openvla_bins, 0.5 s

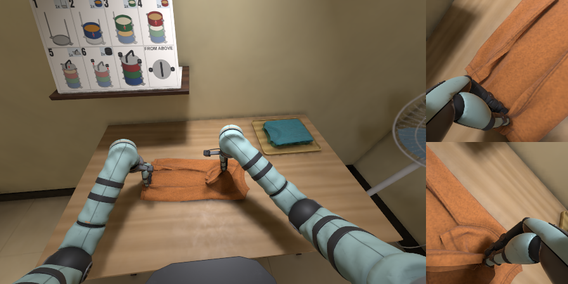R 43 105 659, -2 89 45, 2 -45 89, 0, tips 12 34 106, 19 43 106, 3 43 106. L -260 164 641, -2 93 37, -2 37 -93, 0, tips 12 -32 106, 18 -42 105, 3 -40 105. Base. Head -5 42. Camera 1404, 1 -68 -73

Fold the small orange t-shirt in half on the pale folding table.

128 129 139 123 128 127 0 128 128 128 128 128 128 128 128 128 128 128 131 124 128 128 0 128 128 128 128 128 128 128 128 128 128 128 128 128 128
